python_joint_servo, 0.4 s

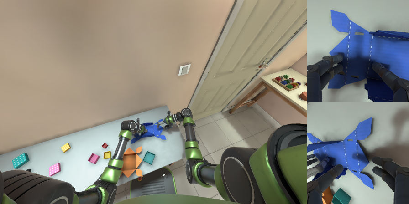R joints 9 1 88 66 -98 85, 459 -121 60, 0 44 -90, -1 -90 -44, 60, tips 0 -39 145, 12 38 147, -12 38 146. L joints -18 -6 99 30 -76 101, 444 72 24, 16 11 -98, 1 -99 -11, 60, tips 0 39 146, 12 -38 147, -12 -38 147. Torso joints 706. Base. Camera 104 -8 903, 59 -6 -81, -11 -99 0
right.servo_j([0.163, 0.010, 1.541, 1.147, -1.705, 1.490])
right.gripper.move(0.060)
right.move_thumb(0.000, -0.039, 0.145)
right.move_index(0.012, 0.038, 0.147)
right.move_middle(-0.012, 0.038, 0.146)
left.servo_j([-0.308, -0.103, 1.724, 0.524, -1.318, 1.770])
left.gripper.move(0.060)
left.move_thumb(0.000, 0.039, 0.146)
left.move_index(0.012, -0.038, 0.147)
left.move_middle(-0.012, -0.038, 0.147)
torso.move(0.706)
base.move(0.000, 0.000, 0.000)

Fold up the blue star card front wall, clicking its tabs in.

right.servo_j([0.191, 0.029, 1.451, 1.190, -1.709, 1.420])
left.servo_j([-0.320, -0.099, 1.705, 0.506, -1.307, 1.778])
left.gripper.move(0.069)
left.move_thumb(0.000, 0.048, 0.147)
left.move_index(0.012, -0.039, 0.147)
